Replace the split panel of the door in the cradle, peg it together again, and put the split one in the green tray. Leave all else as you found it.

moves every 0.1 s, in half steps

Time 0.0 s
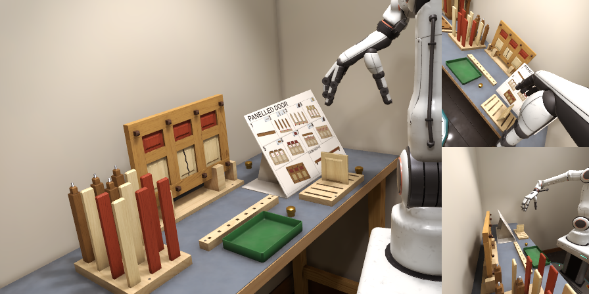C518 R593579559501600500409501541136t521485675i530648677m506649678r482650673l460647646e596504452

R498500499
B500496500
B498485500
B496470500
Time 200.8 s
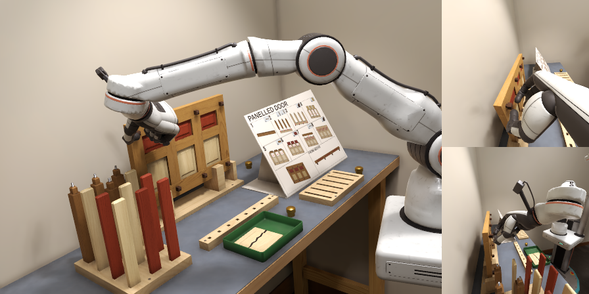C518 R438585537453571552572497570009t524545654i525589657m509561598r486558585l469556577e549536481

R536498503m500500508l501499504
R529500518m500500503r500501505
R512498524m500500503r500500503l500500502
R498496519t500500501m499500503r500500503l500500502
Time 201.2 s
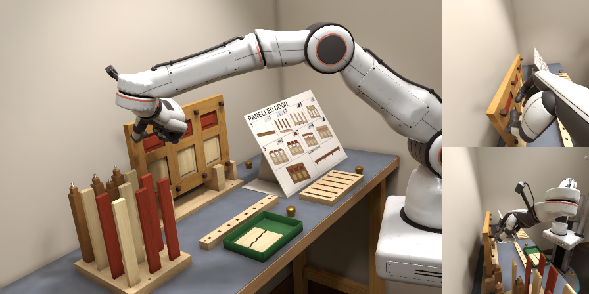C518 R442585540453571552572497570009t524545654i525589657m509561603r486558591l469556581e554531482

R493498512l501500502
R495498509r500499502l501500502
R499498504l501500502
Rr500500501
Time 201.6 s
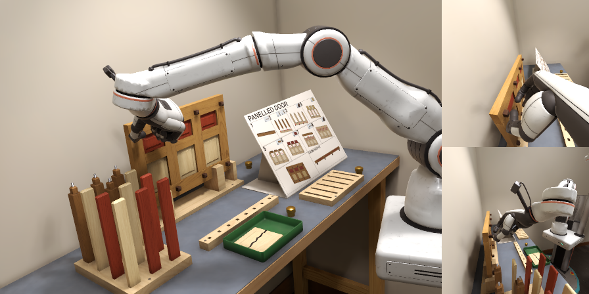C518 R440586541453572552572497569009t524545655i525589657m509561605r486557594l470556583e552532483

hold
Rl500500501
hold
R500498503
R498498506
hold
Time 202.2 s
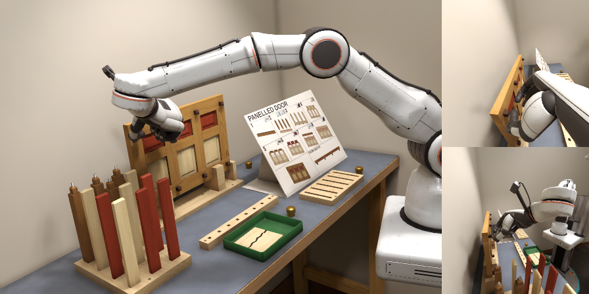C518 R440585542453572552572497569009t524545655i525589657m509561605r486557594l469556585e552533483

hold
hold
R504498501
R506498499
R508496496
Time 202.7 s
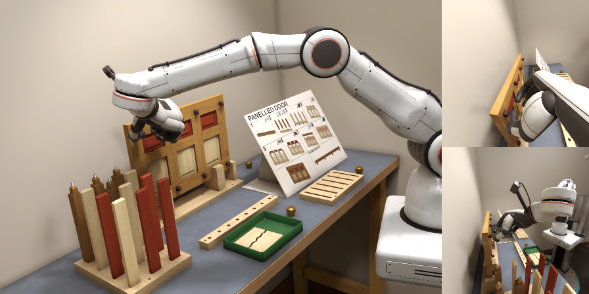C518 R440586542453572552572497569009t524545655i525589657m509561605r486557594l469556585e552533483

R511496493
R519496489
R529498479
R544498466
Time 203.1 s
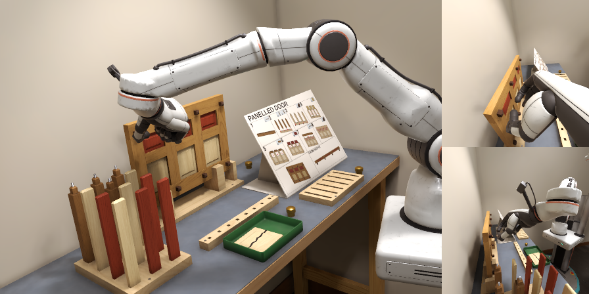C518 R445585538453571552572497570009t524545655i525589657m509561605r486557594l469556585e555529482

R557498453t501497500i500502500
R564498451t500491500i499508500
R564498451t499486502i498513502m500501500
R558498454t497487506i497512505
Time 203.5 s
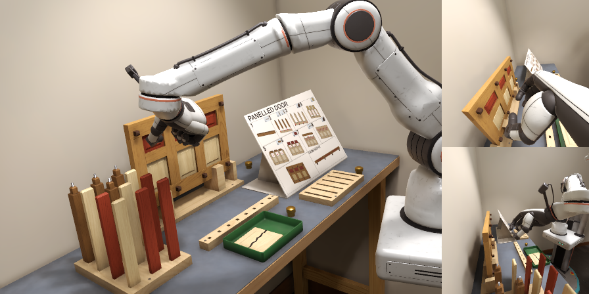C518 R457585527452571552571497570026t524534656i523600658m508562605r486557594l469556585e566521479

R549498460i498507505
R535500474t498497503i499503503
R524500486
R512500494
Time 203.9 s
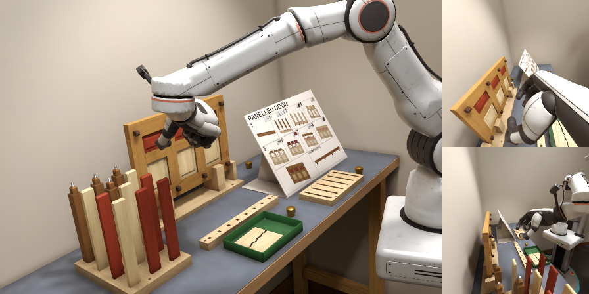C518 R464585521453571552572497570033t521529661i522605662m508562605r486557594l469556585e572517477

hold
R502498501t501500500
hold
hold
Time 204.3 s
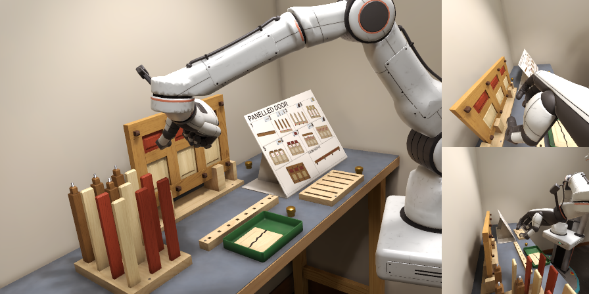C518 R464585521453572552572497569033t522529661i522605662m508562605r486557594l469556585e572517477

hold
hold
hold
hold
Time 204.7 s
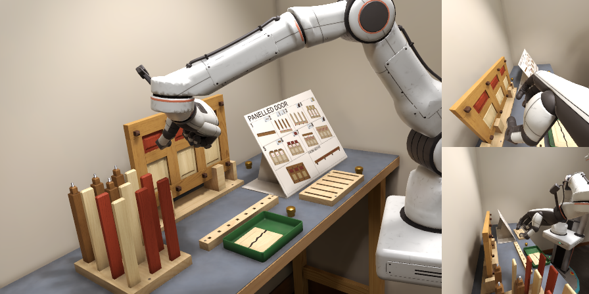C518 R464585521453572552572497569033t522529661i522605662m508562605r486557594l469556585e572517477

hold
hold
hold
hold
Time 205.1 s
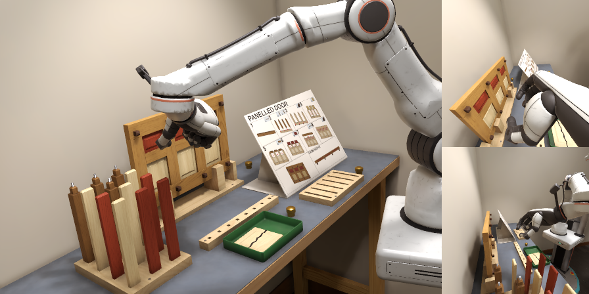C518 R464585521453572552572497569033t522529661i522605662m508562605r486557594l469556585e572517477

done
